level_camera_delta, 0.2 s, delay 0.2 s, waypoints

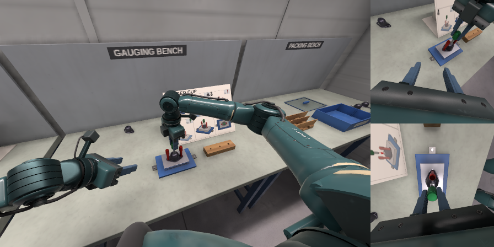R -50 397 378, 0 100 1, 53 1 -85, 23. L -200 358 252, 30 70 65, 90 1 -43, 56. Base. Camera 1374, 0 60 80, 100 0 0

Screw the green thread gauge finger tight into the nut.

R499501501500604501494 L500500500499501500500 B501500500
